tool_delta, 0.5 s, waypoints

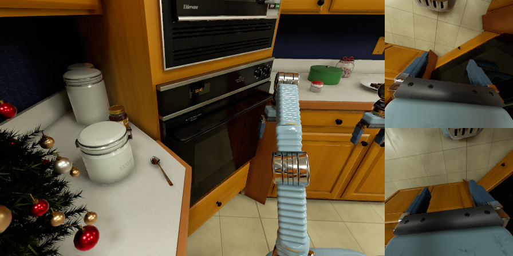R 745 469 691, 0 100 0, -100 0 0, 94. L 339 442 693, 0 100 0, -100 0 0, 94. Camera 1335, 0 51 86, 100 0 0

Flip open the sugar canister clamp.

R499500447500500500500 L499499447500500500500
